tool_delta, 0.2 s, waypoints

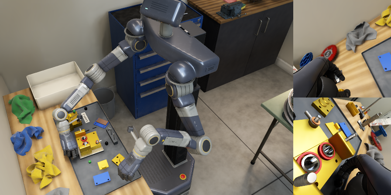R -408 1251 815, -17 98 -12, 60 0 -80, 28, tips 14 25 125, 24 68 125, 6 68 125, -10 40 66, -21 40 59. L -83 1076 595, 0 100 0, 78 0 63, 12, tips 15 -28 124, 15 -66 126, 6 -43 74, -10 -40 66, -22 -39 60. Base. Camera 1272, 0 71 71, 100 0 0

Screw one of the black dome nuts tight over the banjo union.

R501500501500500500489t501507500i500495500m500495500r500500501l500500500 L500500500500500500499t500501500i500500500m500500500r500500500l500500500
